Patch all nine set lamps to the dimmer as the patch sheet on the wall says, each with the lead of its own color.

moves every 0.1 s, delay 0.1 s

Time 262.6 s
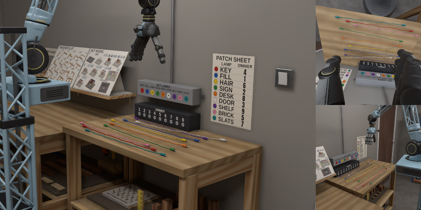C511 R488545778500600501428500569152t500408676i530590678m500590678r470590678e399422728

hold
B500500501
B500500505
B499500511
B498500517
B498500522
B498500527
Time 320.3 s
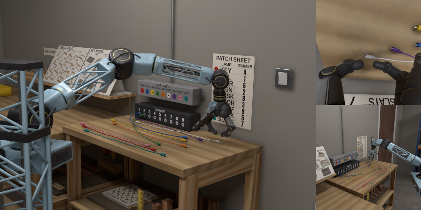C511 R575634751505599514425494566023t500476658i530625657m500522660r470625657e457550745

Re499509506
Re499512508
Re499512508
R505503503499500502500
R514507508497499506500
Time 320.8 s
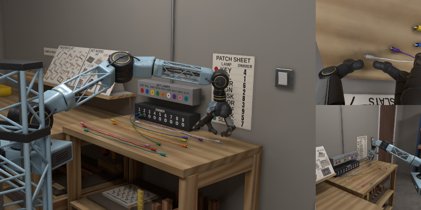C511 R575634752504599514425494566023t500476658i530625657m500522660r470625657e458556747

R519513508497499508500
R517515507498500507500
R509514505499500504500
R504513502
R500511499
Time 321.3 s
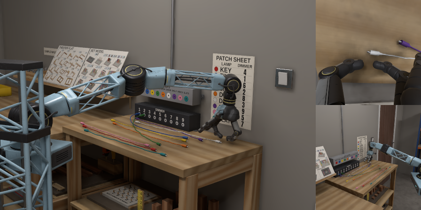C511 R582641755494599510425489566023t500476658i530625657m500522660r470625657e471568737

R497508498
R494505495
R491501492
R488500489
R486501488
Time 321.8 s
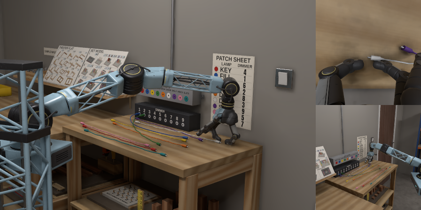C511 R579643752494599510425489565022t500476657i530625657m500522660r470625657e468566740

R486500486
R487499487
R490494491
R495485498t500499501e496494502
R497478501e497494501
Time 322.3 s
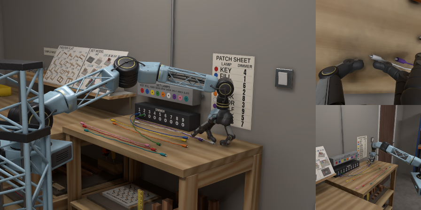C511 R573641747494599511425489566022t500476658i530625657m500522660r470625657e462559744

R496476501
R496481501
R498491500
R500499500
R500500500
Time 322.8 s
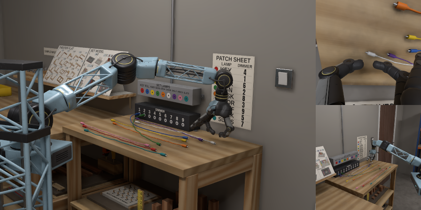C511 R571633747494599510425489566023t500476658i530625657m500522660r470625657e460555744

hold
hold
R500500500500501500500
R499498500500509500500
R499496501501519498500
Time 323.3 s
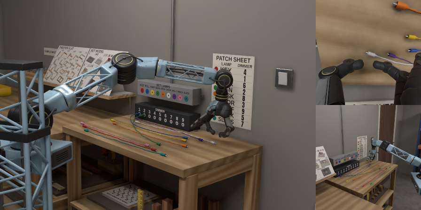C511 R571633747495599511429489570023t500476658i530625657m500522660r470625657e460555745

R498494502501529497500e484495513
R496492503501535496500e480496518
R496492502500538496500e477496519
R497492502500538495500e477498519
R498492502499538495500e478502519
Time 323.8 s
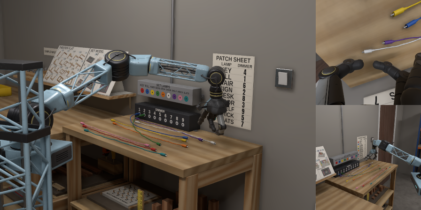C511 R570629748509599512484490598023t500476658i530625657m500522660r470625657e449552753

R497493502498538496500e479506519
R497492502498538496500e481510519
R497493503497537496500e483514518
R497493503497537496500e487516516
R497494502496536497500e491519513
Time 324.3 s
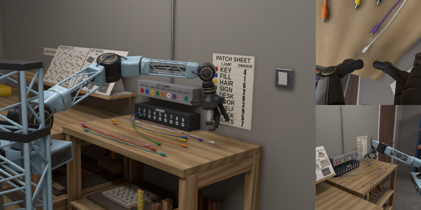C511 R569625749519598499546492588023t500476658i530625657m500522660r470625657e441556761

R497501502496535497500e496522511
R498510501496533498500
R498519501498523499500
R499523500499510499500e500520506
R499517500e498514505
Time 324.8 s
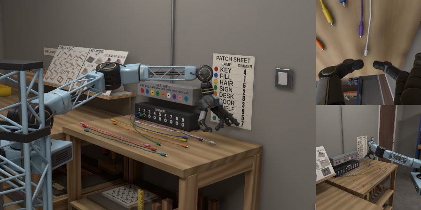C511 R568631749518597484586493551023t500476658i530625657m500522660r470625657e440569767

R500506501500500500500
hold
hold
R499509500500501500500
R498517499500502499500
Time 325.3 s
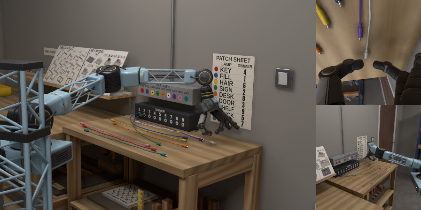C511 R568634750517597484586493550023t500476658i530625657m500522660r470625657e440571767

R498521500
R498518500500501500500
R499514500e501510502
R500513500
R499511500
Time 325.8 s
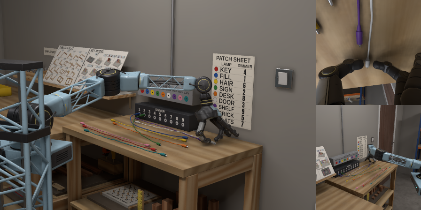C511 R567643750517597483587493549023t500476658i530625657m500522660r470625657e439576769

R500508500
R500508500t500500501
Rt500499502
hold
Rt500498503
hold
R501505501t500498504
R500504500
R500504500t500498504
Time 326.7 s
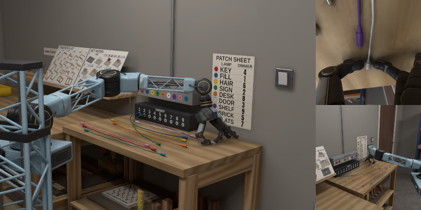C511 R567644749517597483587493549021t500477657i530625657m500522660r470625657e439576769

Rt500497504
hold
Rt500496504
Rt500499503m500498500
Rt500503501m500495500
Rm500495500
Rt500503501m500495500
Rt500503501m500495500
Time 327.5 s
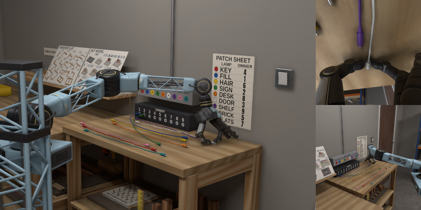C511 R566643749517597483587493549015t500479657i530625657m500518660r470625657e439576769

Rm500495500
Rt500503501m500495500
Rt500503501m500495500
Rt500502499i500499501m500494496r500499501
Rt500511494i500494505m500480487r500496503
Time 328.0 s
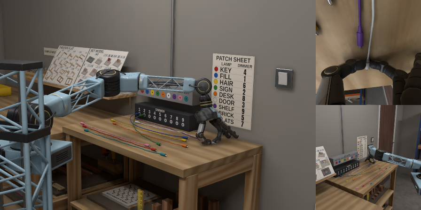C511 R567643749517597483587493549007t500482657i530625657m500512660r470625657e439576769

Rt500518488i500493506m500469476r500492506
Rt500520487i500492506m500468474r500493506
Rt500522487i500492506m500466474r500492506
Ri500492506r500492506
Ri500492506r500492506
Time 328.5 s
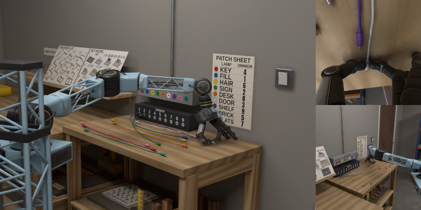C511 R567644749518597484587492549004t500483656i530618662m500511659r470615665e439575769

Ri500492506r500492505
Rm500466473r500492505
Ri500507494r500510493
Ri500516485r500520485
Ri500517484
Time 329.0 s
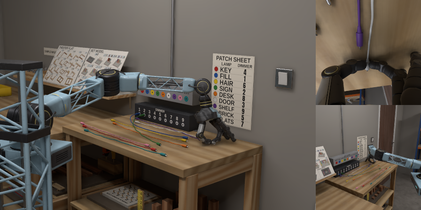C511 R567644749518597484587492549004t500483656i530620661m500511659r470613667e439575769

Ri500509491
Ri500498502
Ri500494506
Ri500495505r500501499
hold
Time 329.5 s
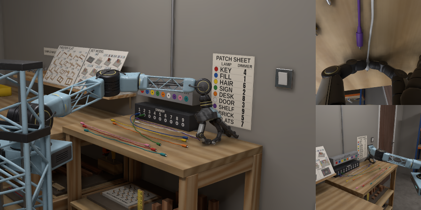C511 R567644749518597483587493549004t500483656i530628653m500511659r470626656e439576769

hold
hold
R500492500
R501480499e499491498
R502465492499500499500e500487497
R503457483497500498500e499483496
